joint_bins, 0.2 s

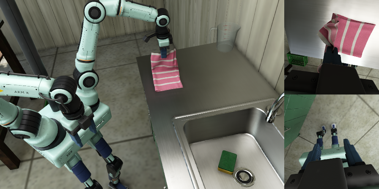R joints -31 0 0 111 -20 76 36, 275 -99 1092, 0 0 -100, 0 -100 0, 59. L joints 64 -2 20 97 -19 68 2, 208 519 1043, -8 9 -99, 65 -75 -13, 3. Torso joints 329. Camera 792 -337 1733, -50 54 -68, 80 59 -12

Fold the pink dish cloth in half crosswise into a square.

128 128 128 128 128 128 128 160 128 128 128 128 128 128 128 7 128
